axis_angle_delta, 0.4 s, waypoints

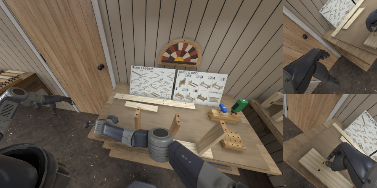R 440 294 897, 0 0 -100, 99 17 0, 0, tips 16 38 125, 16 56 126, 7 44 68, -10 42 60, -22 40 54. L 436 600 1032, 0 0 -100, -94 35 0, 94, tips 15 8 124, 21 -101 125, 4 -101 125, -12 -102 122, -27 -99 105. Base. Head 10 44. Camera 114 19 1576, 71 13 -69, 18 -98 0

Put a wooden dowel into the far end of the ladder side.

right position: -0.1 0.1 -0.3; rotation: 0.95 0.13 -0.28 0.1; gripper: 0.1; thumb: 0.0 0.6 -0.2; index: 0.1 -0.5 -0.1; middle: 0.0 0.0 0.0; ring: 0.0 0.0 0.0; little: 0.0 0.0 0.0
left position: 0.0 0.0 0.0; gripper: 9.4; thumb: 0.0 0.1 -0.1; index: 0.0 0.0 0.0; middle: 0.0 -0.1 0.0; ring: 0.0 0.1 0.0; little: 0.0 -0.2 -0.1
